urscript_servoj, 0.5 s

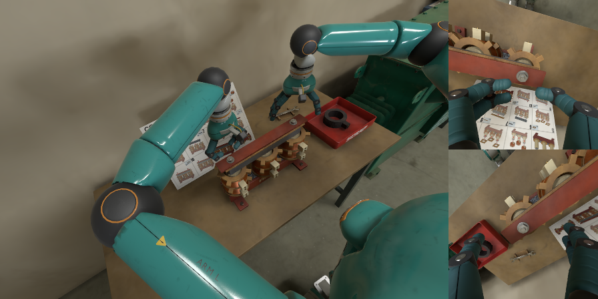R joints 105 55 -67 92 98 -98 5, 512 -139 269, 1 -1 -100, 57 82 0, 126, tips 0 -74 145, 12 74 147, -12 74 146. L joints 115 54 -82 89 106 -91 -21, 516 126 270, 0 1 -100, -17 98 1, 34, tips 0 26 129, 12 -25 131, -12 -25 130. Torso joints 451. Base. Camera 153 271 755, 60 -22 -77, -52 -84 -16
servoj([1.8272, 0.9596, -1.1699, 1.6010, 1.7144, -1.7154, 0.0945]) # right
rq_move(0) # right
set_thumb([0.000, -0.074, 0.145]) # right
set_index([0.012, 0.074, 0.147]) # right
set_middle([-0.012, 0.074, 0.146]) # right
servoj([2.0015, 0.9504, -1.4247, 1.5587, 1.8445, -1.5807, -0.3636]) # left
rq_move(185) # left
set_thumb([0.000, 0.026, 0.129]) # left
set_index([0.012, -0.025, 0.131]) # left
set_middle([-0.012, -0.025, 0.130]) # left
set_torso([0.451])
set_base([0.000, 0.000, 0.0000])

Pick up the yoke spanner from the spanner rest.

servoj([1.7888, 1.0329, -1.1338, 1.5007, 1.6929, -1.7604, -0.6848]) # right
rq_move(69) # right
set_thumb([0.000, -0.057, 0.146]) # right
set_index([0.012, 0.051, 0.147]) # right
set_middle([-0.012, 0.051, 0.147]) # right
servoj([1.9892, 1.2052, -1.4230, 1.7983, 1.8762, -1.5781, -0.4269]) # left
set_thumb([0.000, 0.027, 0.130]) # left
set_index([0.012, -0.026, 0.131]) # left
